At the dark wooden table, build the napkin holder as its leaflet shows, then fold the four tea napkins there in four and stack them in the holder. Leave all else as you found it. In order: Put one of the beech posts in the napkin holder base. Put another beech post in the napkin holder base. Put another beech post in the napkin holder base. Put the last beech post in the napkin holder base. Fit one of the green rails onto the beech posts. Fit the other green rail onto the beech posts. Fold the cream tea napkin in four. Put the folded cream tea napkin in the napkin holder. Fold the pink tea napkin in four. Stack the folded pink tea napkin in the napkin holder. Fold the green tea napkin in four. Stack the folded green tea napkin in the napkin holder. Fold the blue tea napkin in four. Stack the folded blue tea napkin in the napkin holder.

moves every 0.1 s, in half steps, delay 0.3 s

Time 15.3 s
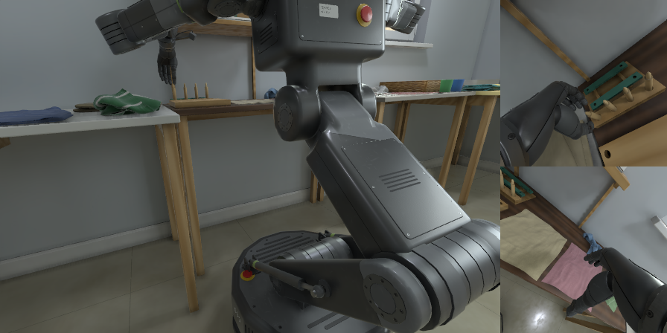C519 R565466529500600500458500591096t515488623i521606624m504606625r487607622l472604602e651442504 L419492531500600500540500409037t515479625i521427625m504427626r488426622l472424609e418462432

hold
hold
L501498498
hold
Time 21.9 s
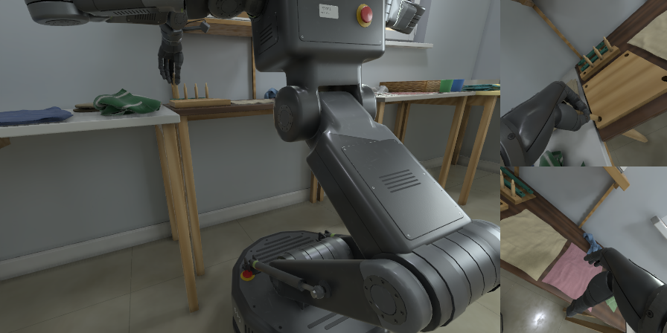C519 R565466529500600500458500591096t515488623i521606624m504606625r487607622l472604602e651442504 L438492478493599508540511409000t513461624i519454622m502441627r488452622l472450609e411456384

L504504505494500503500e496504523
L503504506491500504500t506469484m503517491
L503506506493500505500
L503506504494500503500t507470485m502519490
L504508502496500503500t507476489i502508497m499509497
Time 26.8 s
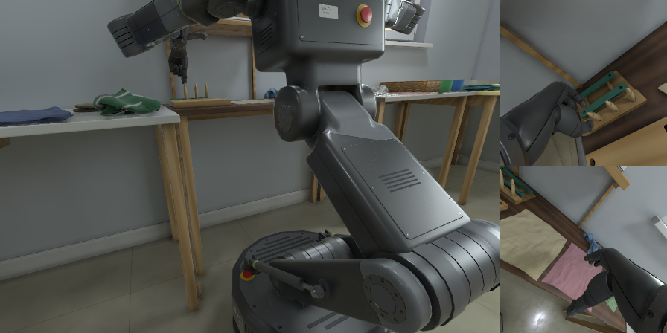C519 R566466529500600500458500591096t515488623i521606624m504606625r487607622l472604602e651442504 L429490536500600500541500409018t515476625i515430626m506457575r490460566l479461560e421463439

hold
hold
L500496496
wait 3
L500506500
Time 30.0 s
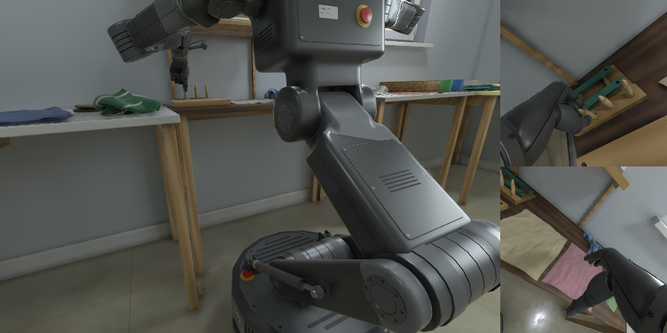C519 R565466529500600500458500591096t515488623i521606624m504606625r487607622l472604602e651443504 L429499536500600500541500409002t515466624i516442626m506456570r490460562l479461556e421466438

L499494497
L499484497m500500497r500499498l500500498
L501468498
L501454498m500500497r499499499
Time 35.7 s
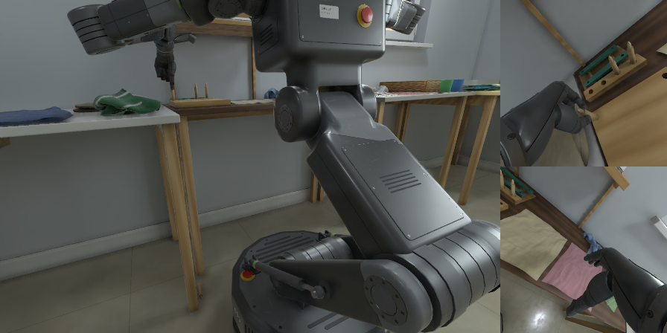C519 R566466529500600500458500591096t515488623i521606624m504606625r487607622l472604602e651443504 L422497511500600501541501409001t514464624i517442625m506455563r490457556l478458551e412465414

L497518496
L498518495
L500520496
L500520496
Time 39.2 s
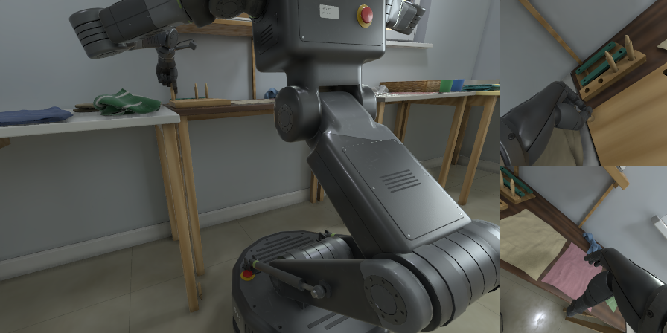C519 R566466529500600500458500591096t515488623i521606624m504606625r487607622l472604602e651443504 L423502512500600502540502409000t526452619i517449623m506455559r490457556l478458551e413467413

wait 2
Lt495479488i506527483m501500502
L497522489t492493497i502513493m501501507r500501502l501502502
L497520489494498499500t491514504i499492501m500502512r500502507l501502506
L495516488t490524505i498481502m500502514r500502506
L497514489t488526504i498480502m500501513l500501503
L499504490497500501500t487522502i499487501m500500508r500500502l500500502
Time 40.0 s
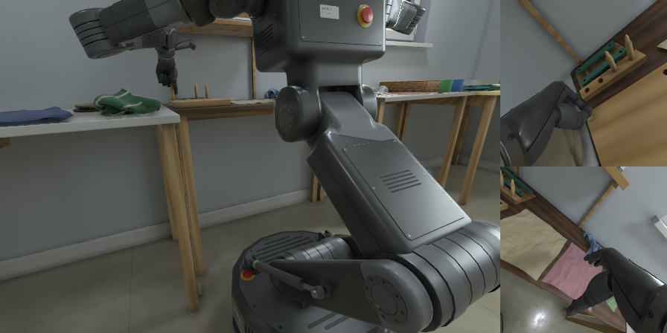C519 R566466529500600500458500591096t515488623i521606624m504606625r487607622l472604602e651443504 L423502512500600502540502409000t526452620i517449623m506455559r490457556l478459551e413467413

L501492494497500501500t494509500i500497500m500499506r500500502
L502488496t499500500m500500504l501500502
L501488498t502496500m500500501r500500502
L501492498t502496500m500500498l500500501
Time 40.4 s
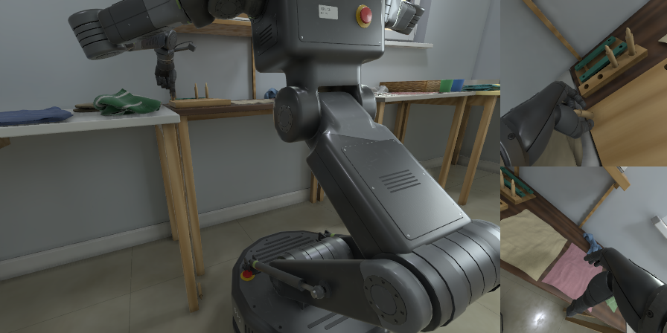C519 R565466529500600500458500591096t515488623i521606624m504606625r487607622l472604602e651443504 L422504511501600499541499409021t515478624i515429625m506456574r490459562l478461557e413467413

Lm500500498l500500501
Lm500500498r500501501
hold
hold
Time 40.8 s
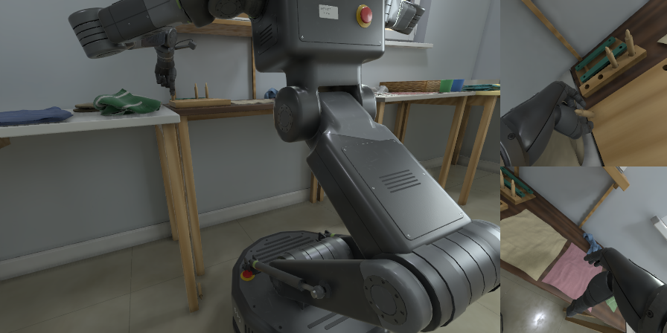C519 R565466529500600500458500591096t515488623i521606624m504606625r487607622l472604602e651443504 L422503510500600498541498409020t514478624i515430625m506456576r490459565l479461559e413466413

hold
L501496498t500495500i499503500
L502492496
L502486496502500501500i500504500
L503484495t501497499
L502486496504500500500t501500500i500501500
L502490496t500498500i500502500
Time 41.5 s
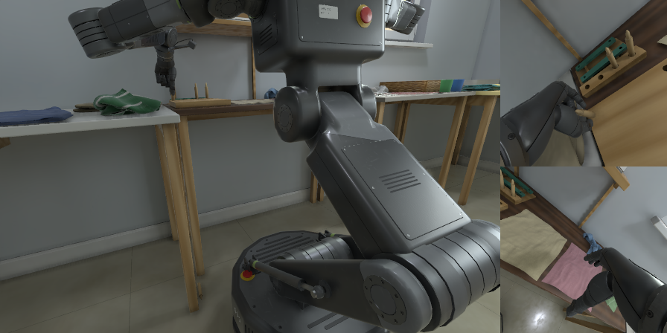C519 R565466529500600500458500591096t515488623i521606624m504606625r487607622l472604602e651443504 L422502510500600498541498409015t515473624i515432625m506456574r490460566l479461559e412466413

L502494496t500494499i501506499m500500498r500500498l500500498
Lt500499500i500501500m500501500r499500500l501500500
Lt500503500i500498500m500500501r500500501l500500501
hold
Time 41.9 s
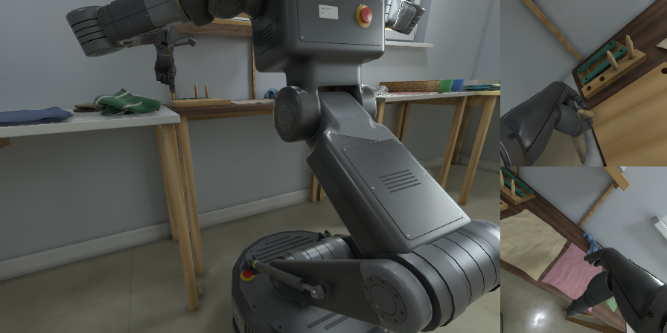C519 R565466529500600500458500591096t515488623i521606624m504606625r487607622l472604602e651443504 L423500510500600500541500409012t515471624i515434625m506456574r490460566l479461559e412466412

hold
Lt500496500i500503500
hold
hold
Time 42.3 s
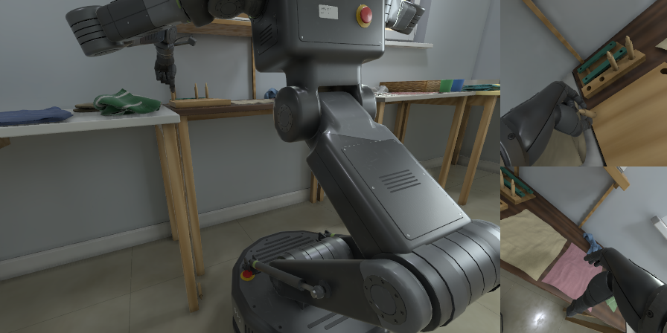C519 R565466529500600500458500591096t515488623i521606624m504606625r487607622l472604602e651443504 L423500510500600500541500409011t515471624i516435625m506456574r490460566l478461560e412466412

Lt500497500i500503500
Lt500497500i500503500
Li500503500
Lt500502500i500504500
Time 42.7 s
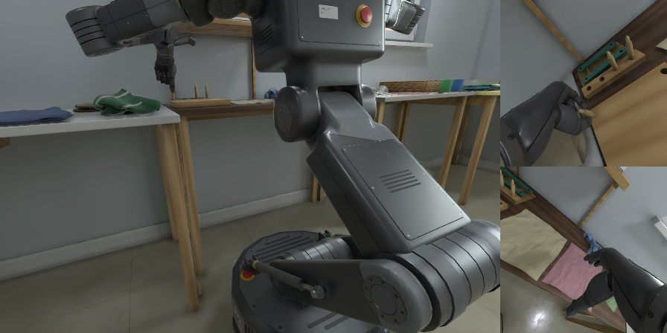C519 R565466529500600500458500591096t515488623i521606624m504606625r487607622l472604602e651443504 L423500510500600500541500409006t515468624i516437625m506456575r490460566l478461560e412466412

Lt500498499i500502499m500500499r500500499
Lt500494498i501506498m500500497r500500498l501500498
L501498498t501489497i502510496r500500497
Lm500500497r500500497l501500497
Lm500500497r500500497
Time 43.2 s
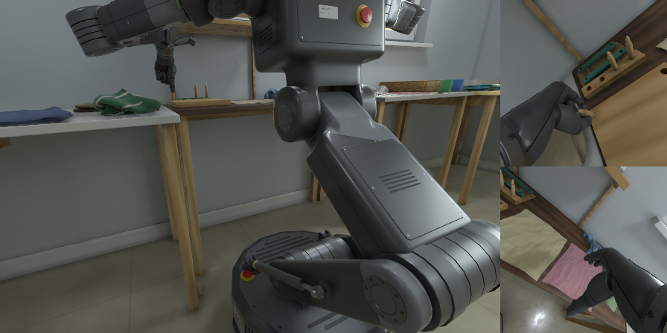C519 R565466529500600500458500591096t515488623i521606624m504606625r487607622l472604602e651443504 L423500510500600500541500409004t515467624i516440625m506456574r490460566l478461560e412466412

Li501509497m500500497r500500497l501500498
Lm500500497r500500497l500500498
Lm500500497r500500497l500500498
hold
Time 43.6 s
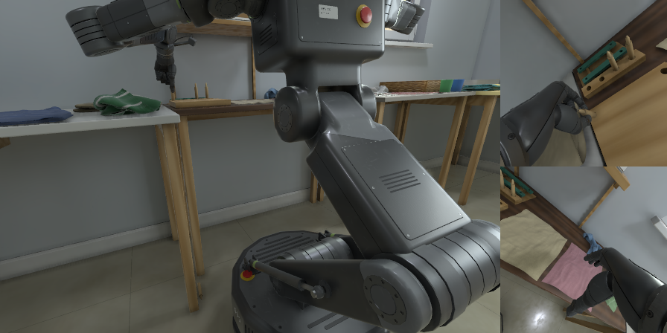C519 R565466529500600500458500591096t515488623i521606624m504606625r487607622l472604602e651443504 L423500510500600500541500409002t515465624i516441625m507456570r490460562l479461556e412466412

L500498500m500500497r500499497l500499498
L499498502
Lm500500497l500499498
L499498502
L499498502m500499498r499499499l500499499
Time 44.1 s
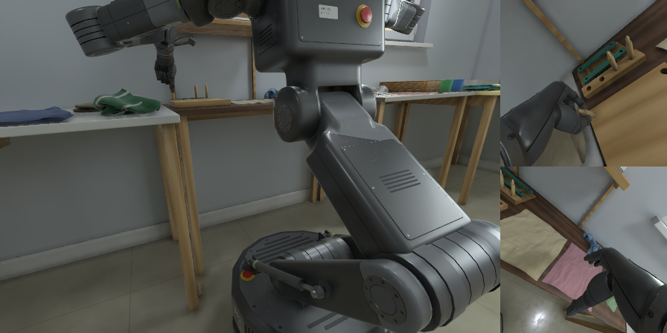C519 R565466529500600500458500591096t515488623i521606624m504606625r487607622l472604602e651443504 L423500510500600500541500409002t515465624i516441625m507456566r491460559l479460554e412466412

hold
hold
Lr500498499
hold
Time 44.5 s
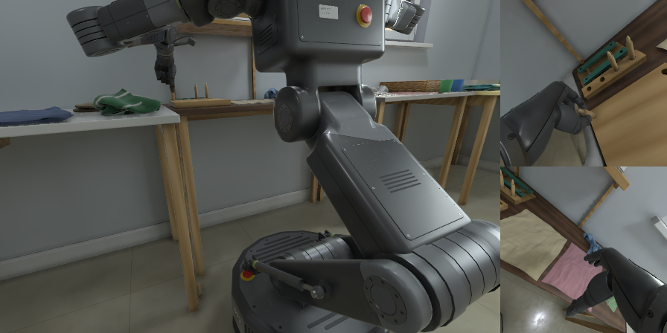C519 R565466529500600500458500591096t515488623i521606624m504606625r487607622l472604602e651443504 L422500510500600500541500409002t515465624i516441625m507455563r490459557l479459552e412466413

hold
L501496498
hold
L501494498
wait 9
L500498500
L500500500
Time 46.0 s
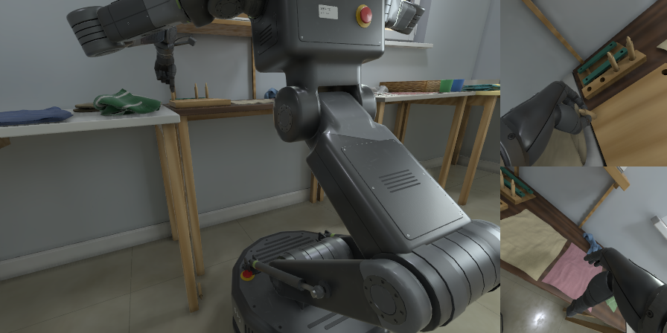C519 R565466529500600500458500591096t515488623i521606624m504606625r487607622l472604602e651443504 L422499510500600500541500409003t515465624i516441625m507455563r490457556l478458551e412466413

L501502498
L501502498
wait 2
Lt501495499i501504499
Lt500499500i500500501
Lt500501500i500499500
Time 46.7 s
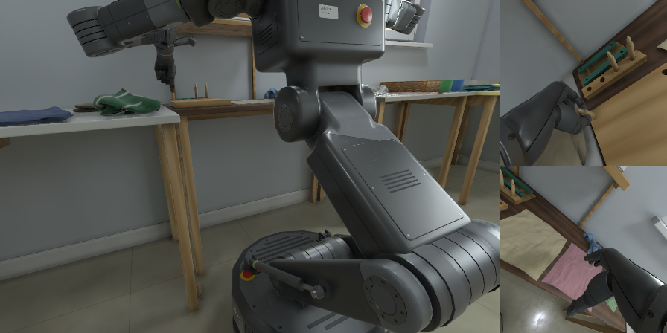C519 R565466529500600500458500591096t515488623i521606624m504606625r487607622l472604602e651443504 L422500511500600500541500409003t515466624i516441625m507455563r490457556l478458551e412466413

Lt500501500i500498500
Lt500502499i500498499
Lt500503500i499497500
Lt500508500i499493500m500502503r500502504l500501502
Lm500501503l501503503
Li500495500m500501507r500502507l500502505
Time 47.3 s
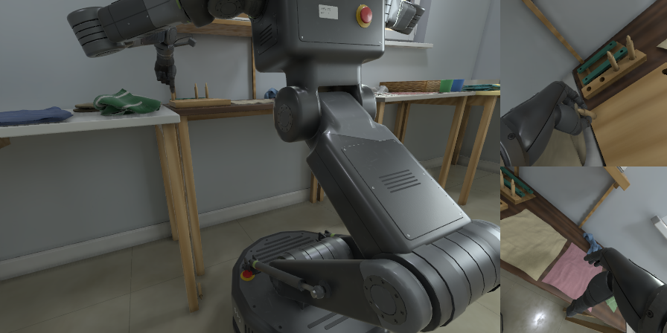C519 R565466529500600500458500591096t515488623i521606624m504606625r487607622l472604602e651443504 L422500511500600500541500409006t515468624i516438625m507455563r490457556l478458551e412466413

Lt500503500m500500506l500501503
Lm500500503l500500502
Lt500501501m499500502r500500502l501500502
Lm499500502r500500502
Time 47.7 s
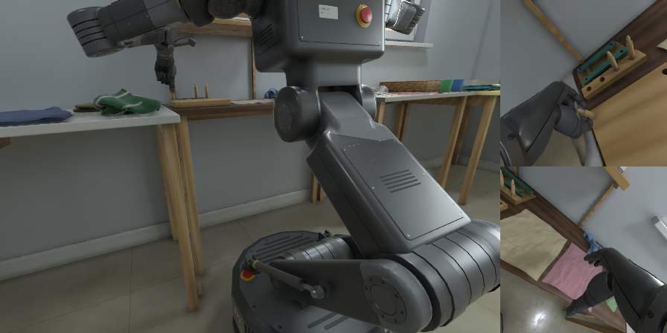C519 R565466529500600500458500591096t515488623i521606624m504606625r487607622l472604602e651443504 L422500511500600500541500409016t515475624i515431625m507456568r490459562l478461556e412466413

Lr500500502l501500502
Lm500500502l500500502
L501496498m500500502
L501484498m500500502
L501466498
L501444498
L504434502
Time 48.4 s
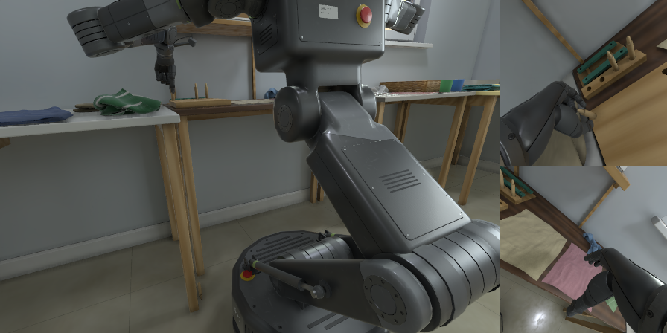C519 R565466529500600500458500591096t515488623i521606624m504606625r487607622l472604602e651443504 L422500511500600500541500409018t515476625i515430625m506457573r490460566l479461560e412466413

L515442519
L527462542e511486556
L536482559
L541494563499502502500
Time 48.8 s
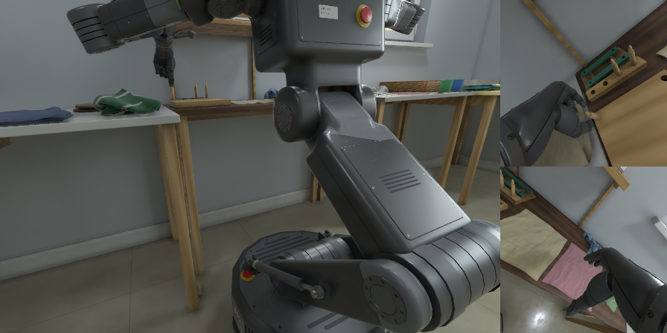C519 R565466529500600500458500591096t515488623i521606624m504606625r487607622l472604602e651443504 L423492511500600500541500409018t515476625i515430625m506457574r490460566l479461560e412463414

L541498563
L542498564
L541496563
L542498564
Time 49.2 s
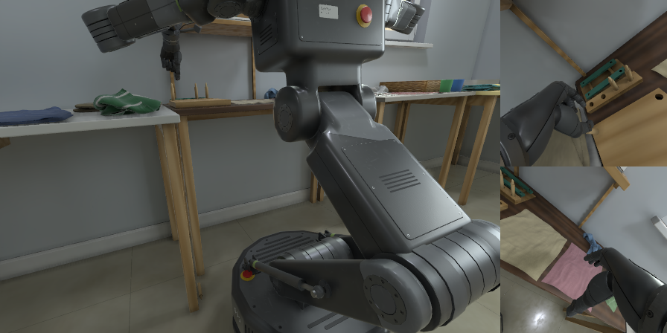C519 R565466529500600500458500591096t515488623i521606624m504606625r487607622l472604602e651442504 L428487520500600500541500409018t515476625i515430625m506457574r490460566l479461560e415462426

L539502562
L536514559
L525534538
L511556517e510522507
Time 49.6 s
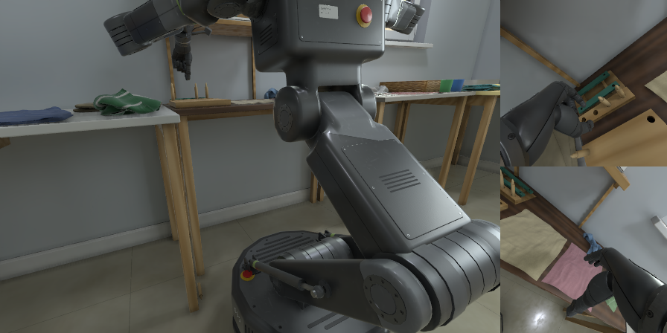C519 R565466529500600500458500591096t515488623i521606624m504606625r487607622l472604602e651442504 L436487533500600499540499408018t515476625i515430625m506457574r490460566l479461560e421462439

L500560500
L497548496
L499522497
hold
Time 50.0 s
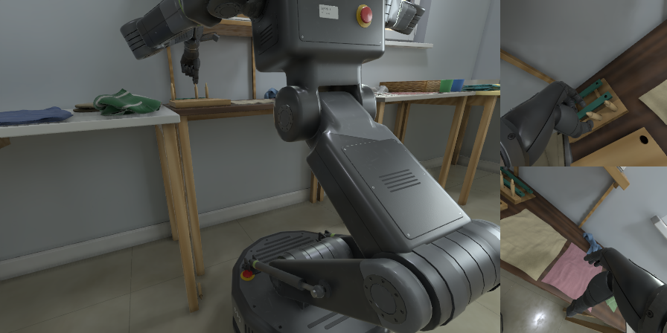C519 R566467529500600500458500591096t515488623i521606624m504606625r487607622l472604602e651442504 L441493541500600499540499408018t515476625i515430625m506457574r490460566l479461560e426464446

L501498498
hold
hold
hold
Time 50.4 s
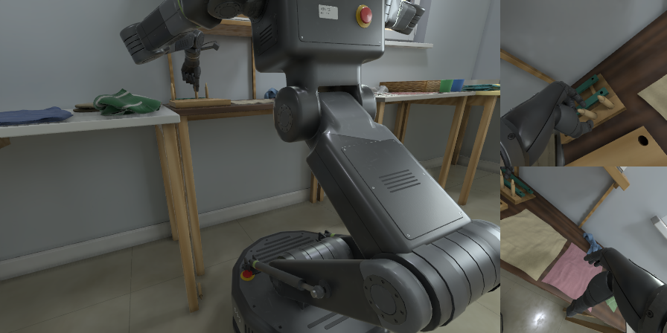C519 R566466529500600500458500591096t515488623i521606624m504606625r487607622l472604602e651443504 L441499541500600500540500409018t515476625i515430625m506457574r490460566l479461560e425467445

Lt500494500i499503501
hold
Lt500494500i500505500
Lt500495500i501508500
Lt500495500
Lt500495500i501507500
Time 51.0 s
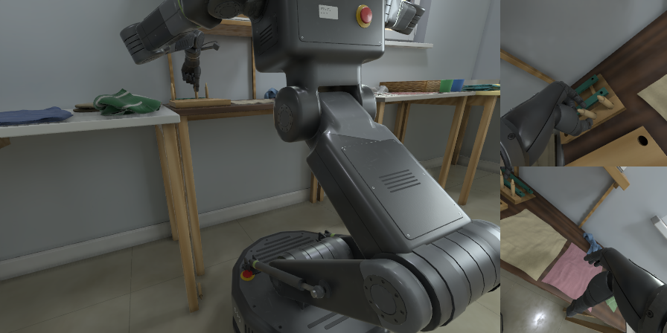C519 R566466529500600500458500591096t515488623i521606624m504606625r487607622l472604602e651443504 L441500541500600500540500409012t515471625i515432626m506457574r490460566l479461560e425467445

Lt500495500i501507500
Lt500498499i500503499
Lt501494497i501507497m500500499r500500499l500500499
Lt501489496i501510496m500500497r500500497l501500497
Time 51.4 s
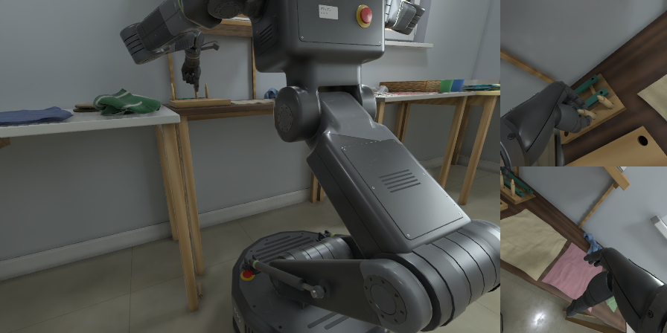C519 R566466529500600500458500591096t515488623i521606624m504606625r487607622l472604602e651443504 L441500541500600500540500409003t515466625i516440626m506457574r490460566l479461560e425467445

Lt501487496i502512496
Li502511496m500500497r500500497l501499497
Lm500500497r500500497l501500497
Lm500500497r500500497l500500498
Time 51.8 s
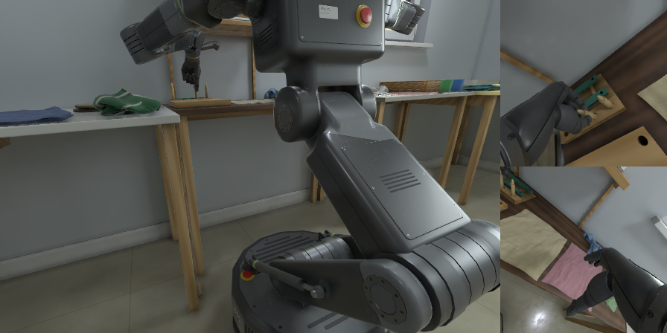C519 R566466529500600500458500591096t515488623i521606624m504606625r487607622l472604602e651443504 L441500541500600500540500409002t515466624i516442625m506456572r490460564l479461558e425467445

Lm500500497r500500497l500500498
hold
Lm500500497r500499497l500499498
L499496497
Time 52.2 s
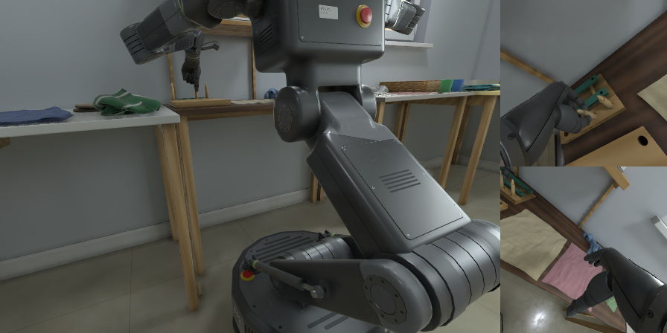C519 R566466529500600500458500591096t515488623i521606624m504606625r487607622l472604602e651443504 L441500541500600500540500409002t515465624i516442625m506456568r490460560l479461554e425467445

L499484497t502488496m500500497l500499498
L499470497r499499499
L503450495
L509444487m500499498r499499499l500499499
L524456472
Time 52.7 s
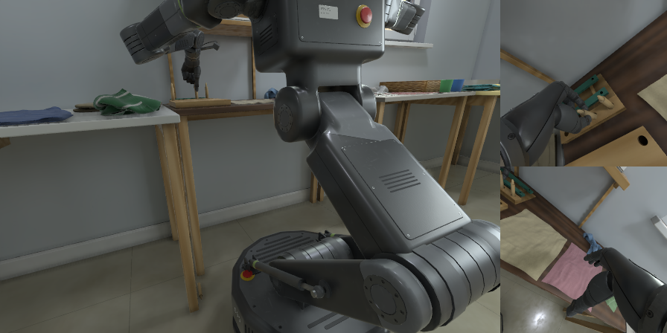C519 R566466529500600500458500591096t515488623i521606624m504606625r487607622l472604602e651443504 L441499541500600500540500409002t515465624i516442625m506456565r491459557l479460552e425467445

L536478456
L546494445
L548498442e486502479
L548498442498500499500e488500480
